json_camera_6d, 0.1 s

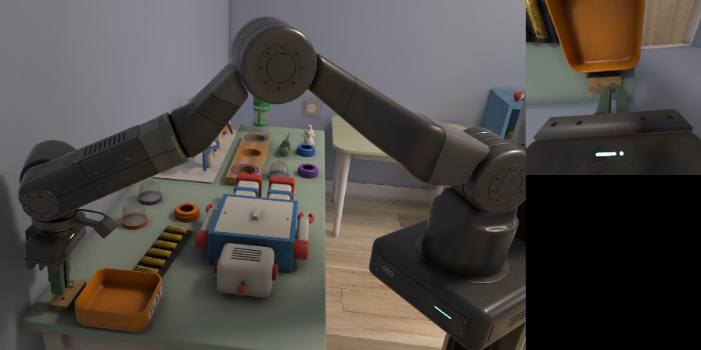R -350 189 791, -15 88 46, -10 44 -89, 8. Base. Camera 585, 4 -89 -45
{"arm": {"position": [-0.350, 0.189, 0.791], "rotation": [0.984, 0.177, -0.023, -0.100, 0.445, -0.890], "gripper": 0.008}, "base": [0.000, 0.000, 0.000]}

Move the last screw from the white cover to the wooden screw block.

{"arm": {"position": [-0.351, 0.201, 0.797], "rotation": [0.984, 0.178, -0.023, -0.101, 0.445, -0.890], "gripper": 0.005}, "base": [0.000, 0.000, 0.000]}
